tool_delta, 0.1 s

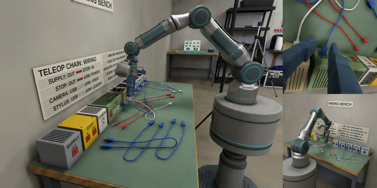R -65 317 880, -6 96 -26, -20 -27 -94, 30. Base. Camera 1239, 0 34 94, 100 0 0

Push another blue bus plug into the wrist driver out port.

R501563517499500498500 B500500500
